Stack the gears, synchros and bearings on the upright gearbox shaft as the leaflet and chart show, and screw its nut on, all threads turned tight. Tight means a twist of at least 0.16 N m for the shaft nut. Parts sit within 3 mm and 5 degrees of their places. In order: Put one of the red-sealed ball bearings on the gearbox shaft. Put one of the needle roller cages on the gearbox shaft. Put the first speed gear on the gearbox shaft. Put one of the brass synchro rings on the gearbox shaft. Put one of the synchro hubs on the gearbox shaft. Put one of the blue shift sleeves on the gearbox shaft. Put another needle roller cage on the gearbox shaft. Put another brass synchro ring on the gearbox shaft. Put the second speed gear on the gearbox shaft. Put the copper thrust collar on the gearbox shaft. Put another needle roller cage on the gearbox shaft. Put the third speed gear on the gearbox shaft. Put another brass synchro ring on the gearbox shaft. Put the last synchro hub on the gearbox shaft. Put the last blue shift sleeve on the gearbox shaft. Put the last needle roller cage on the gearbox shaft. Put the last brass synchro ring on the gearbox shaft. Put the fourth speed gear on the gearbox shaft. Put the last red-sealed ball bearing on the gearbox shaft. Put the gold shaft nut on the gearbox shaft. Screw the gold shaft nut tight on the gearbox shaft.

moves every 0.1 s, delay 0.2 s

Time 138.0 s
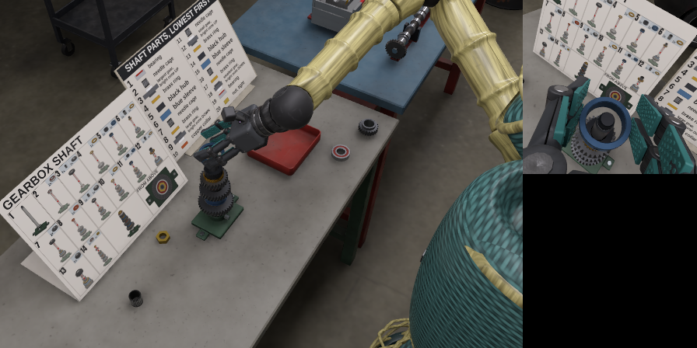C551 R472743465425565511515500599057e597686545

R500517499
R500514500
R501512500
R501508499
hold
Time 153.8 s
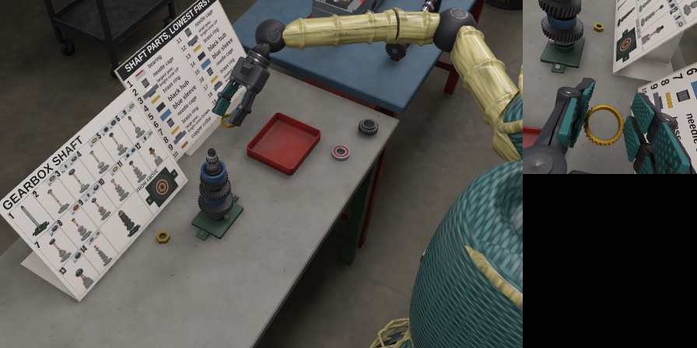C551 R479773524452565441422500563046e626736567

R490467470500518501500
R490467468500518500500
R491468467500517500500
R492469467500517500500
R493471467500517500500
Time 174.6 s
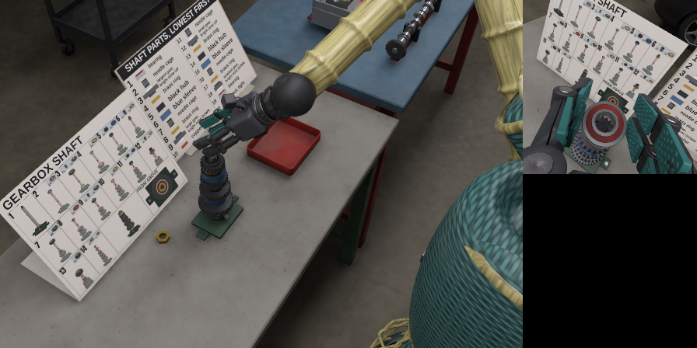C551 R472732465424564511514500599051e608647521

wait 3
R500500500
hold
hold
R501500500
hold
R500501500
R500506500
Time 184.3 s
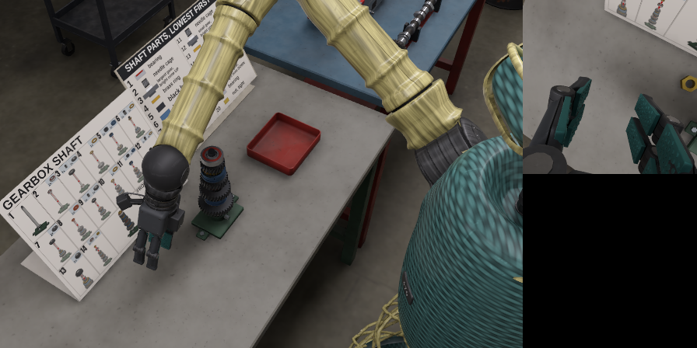C551 R444766416480597485536522591054e512655516

R495531543505520491500
R496529540505517492500e496513506
R496526536504515493500
R497519527503513495500
R498510515503510497500
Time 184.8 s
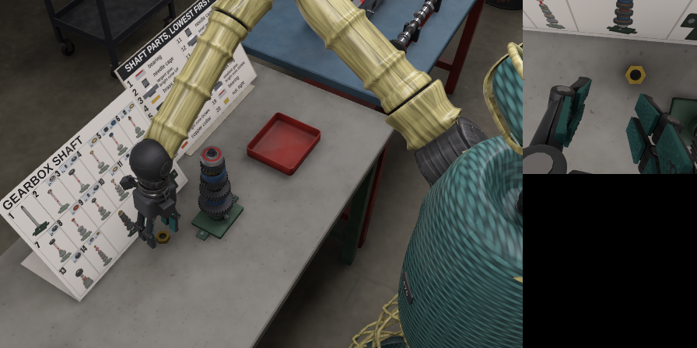C551 R442783440495600496570506571054e511663521

R499504506502506499500
hold
hold
hold
hold
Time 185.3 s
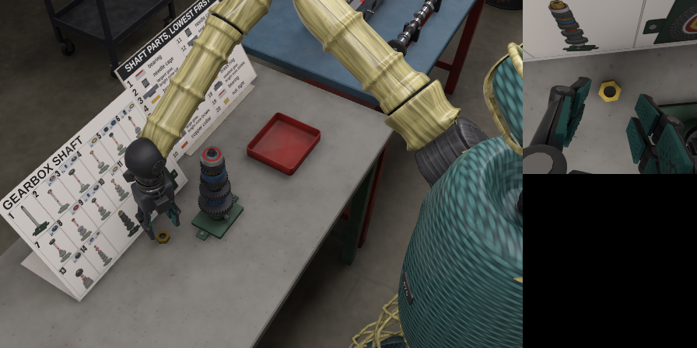C551 R441789448500600500580500559054e510665521

hold
R500498498
R500499498
hold
hold
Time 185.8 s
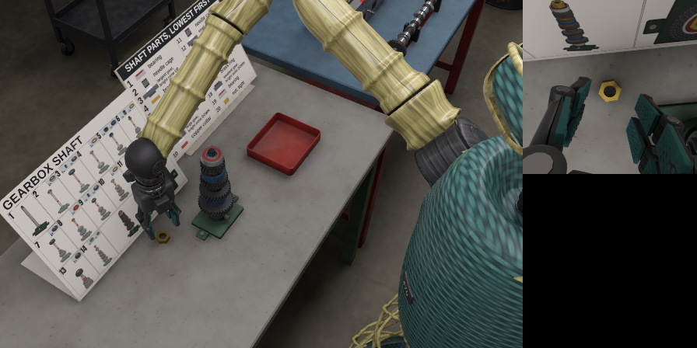C551 R441789448500600500580500560054e510665521

hold
R500507500500501500500
R500516500500502500500
R499524501500503500500
R499527501500503500500
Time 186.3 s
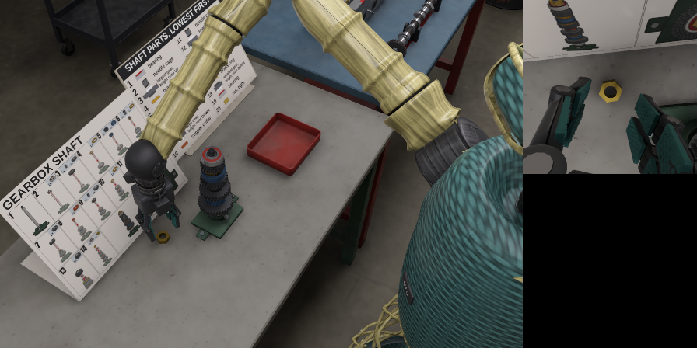C551 R441791448500600500581500559054e510665521

R500522501
R500513500
R500505500
hold
hold
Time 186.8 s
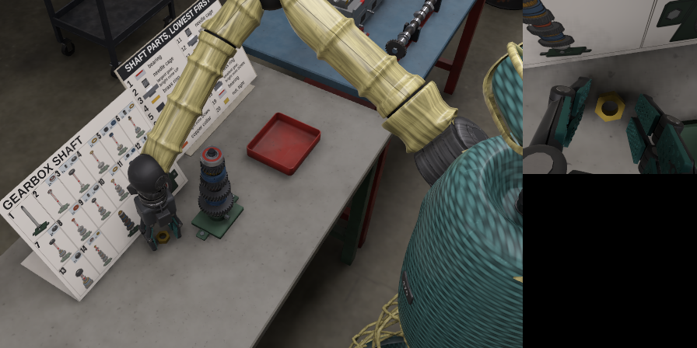C551 R440802448501600500583500556054e505670518

hold
R500499499500500500460
hold
hold
hold
hold
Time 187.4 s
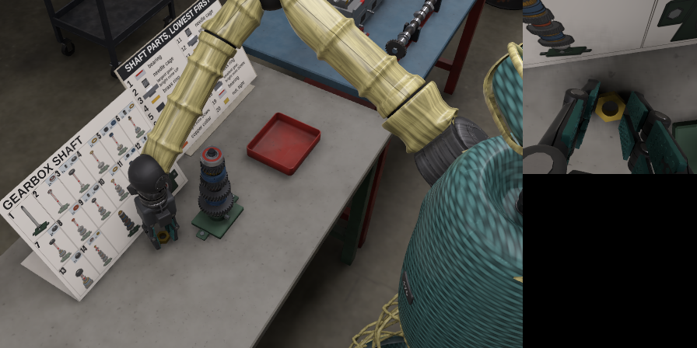C551 R440802448500600500583500556030e505670518

hold
R500499500
R500497500
R501492500
R501486499
R500480499501496500500
R501476500501489500500
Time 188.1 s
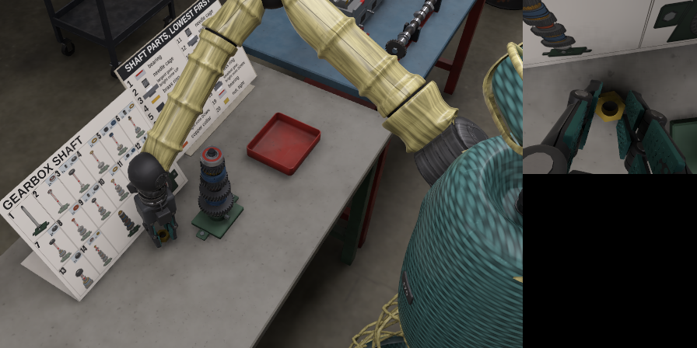C551 R440800448500600500583500556030e506669519

R502474500500483500500
R503472501500479500500
R503471501500476499500
R503471501500474499500
R504472501500471500500
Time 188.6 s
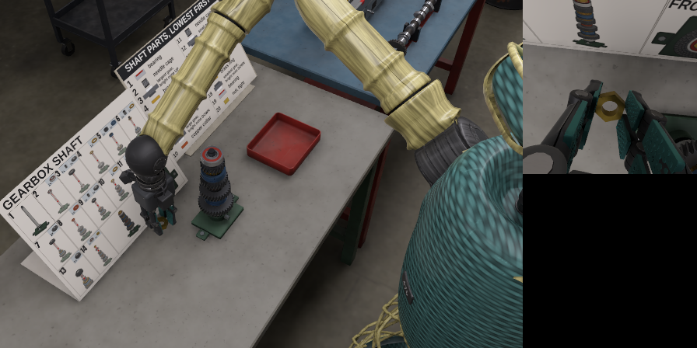C551 R441786449500600500563500578030e511665523

R505472501500468500500
R505472502501466500500
R504472502501464500500
R504472501500462500500
R505472501500461499500
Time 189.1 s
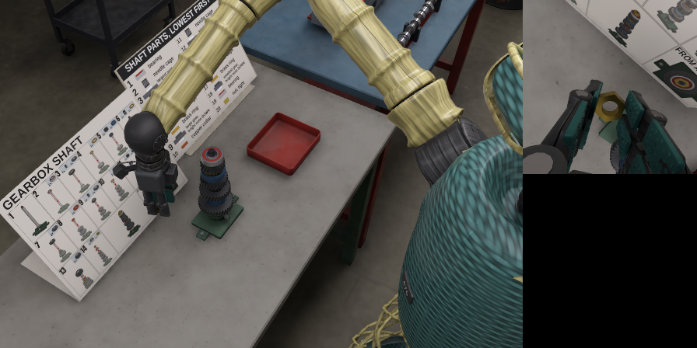C551 R443770450500600500507500600030e519664529

R506472502500460499500
R506472502500458500500
R506472502500457500500
R506472502500457500500
R506473503500457500500
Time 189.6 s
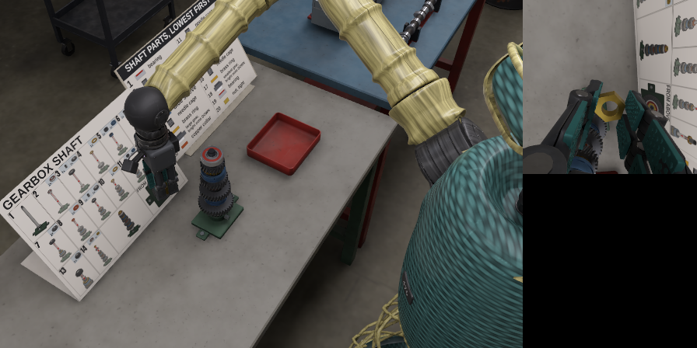C551 R446754451500600500435500576030e525665535

R507473503501456500500
R508473503501456500500e508506509
R509473503500456500500
R510475505500457499500
R512478506501457499500
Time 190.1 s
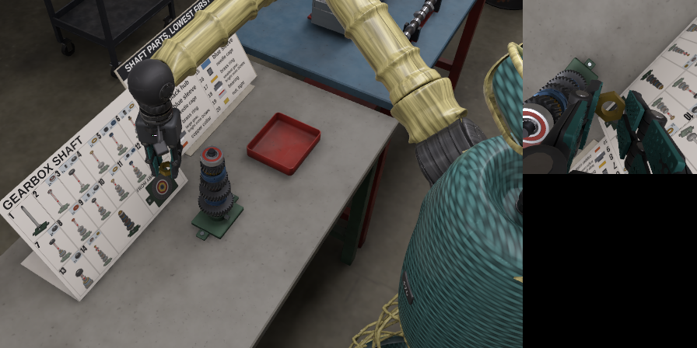C551 R450739453500600500400500502030e531668541

R512484505501458500500
R512490504500459500500
R514495506500460500500
R516498508500461500500
R519501508500463500500
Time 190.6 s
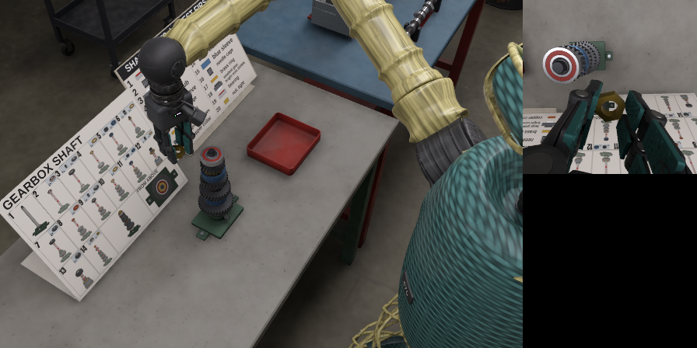C551 R456730456500600500430500429030e536671546

R522503509500465500500
R522504510501468499500
R521505510501470499500
R517505508500472500500
R513504506500474500500
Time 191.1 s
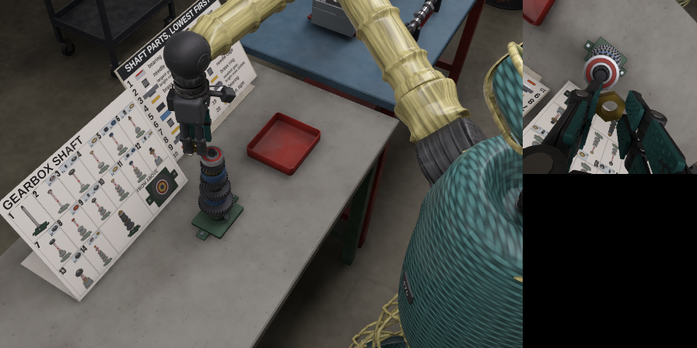C551 R467731462500600500490500400030e544679553

R509503504500478500500
R506503501500481500500
R504501500501487499500
R502500500501494499500
R500499499500499500500
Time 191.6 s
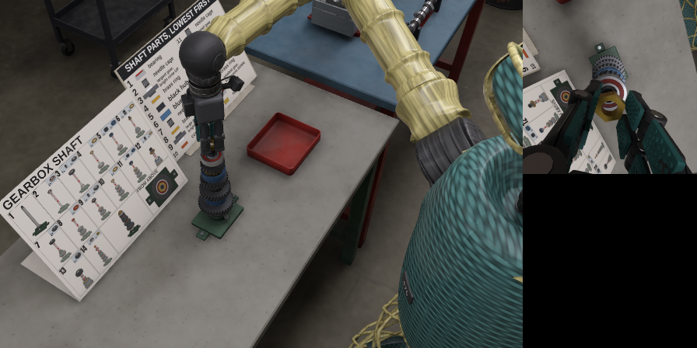C551 R473733465500600500533500406030e549686558

hold
hold
R500505500
R500509501
R499510501
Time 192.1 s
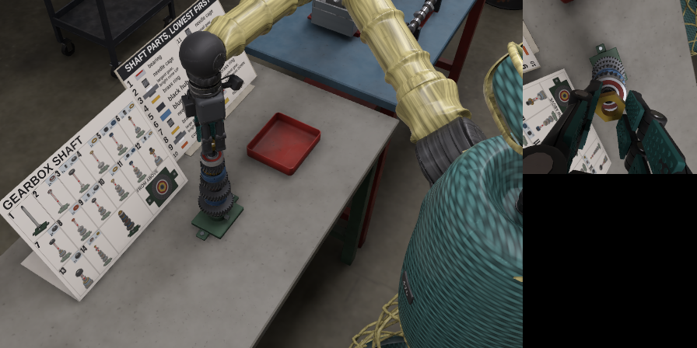C551 R473733465500600500535500406030e549685558

R499509500
R500508499
R501506499
hold
R500501500500502500500
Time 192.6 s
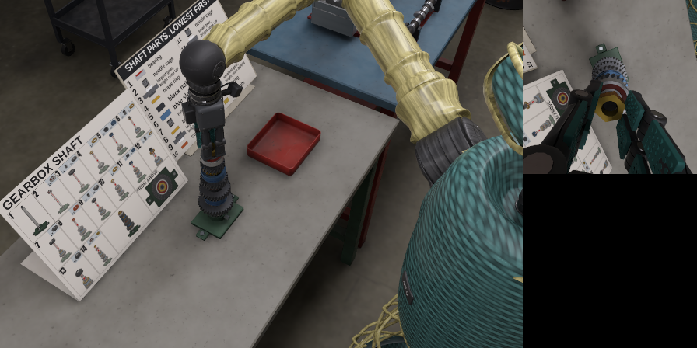C551 R473739465500600500535500406030e549687558

R500501500500511500500
R500501500500523500500e501504502
R500501500500536500500
R500501500500546500500
R500501500500549500500
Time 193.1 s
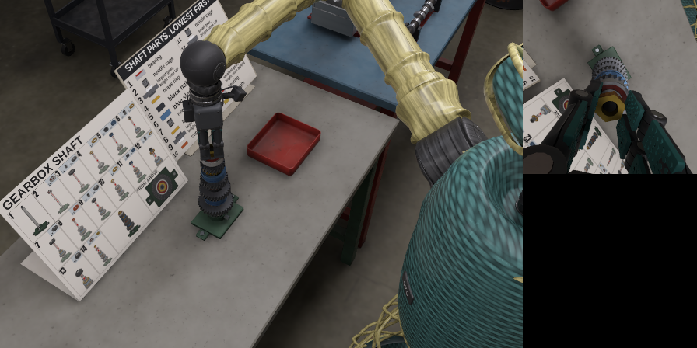C551 R473739465500600500511500401030e549688558

R500501500500550500500
R500501501500550500500
R500501501500550500500
R500501501500550500500
R500501501500550500500
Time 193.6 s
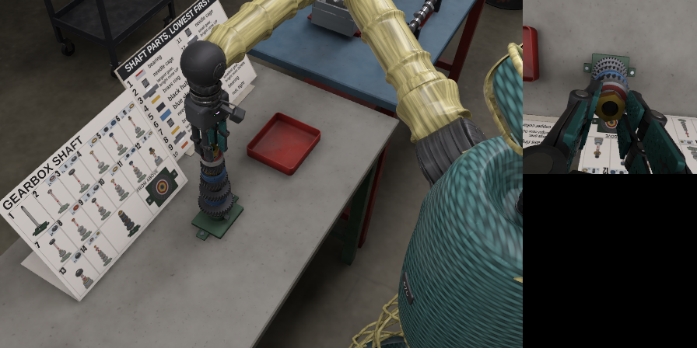C551 R473739465500600500426500432030e549686558

R500501501500551500500
R501501501500550500500e502500501
R501501501499550500500
R501501501499550500500
R501501501500551500500
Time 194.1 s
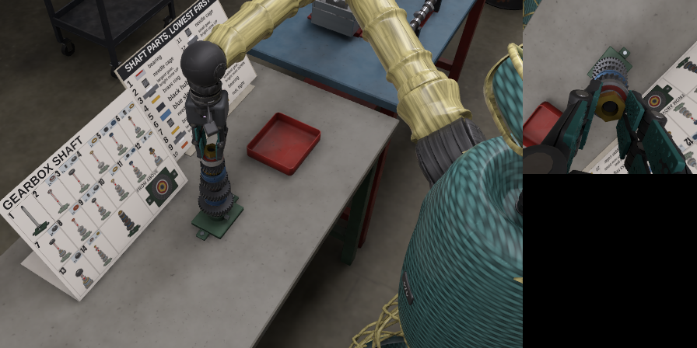C551 R473739465500600500402500521030e550684558

R501500501500550499500
R501500501500549499500
R501500501500550499500
R501500500500551499500e501495499
R501500500500550499500
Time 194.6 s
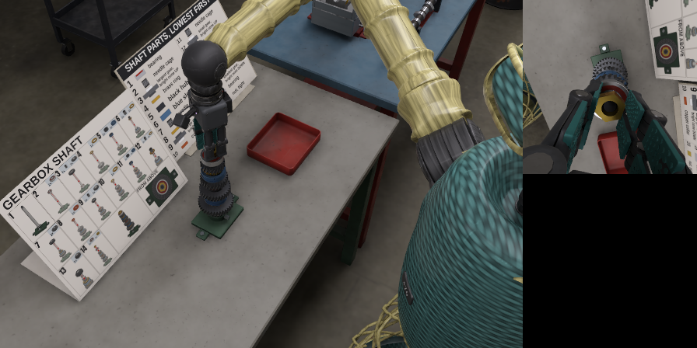C551 R473739465499600500461500592030e551681557

R501500500500550499500
R501500500499551499500
R501500500499551499500e502496499
R501500500500550499500
R501500500500550499500
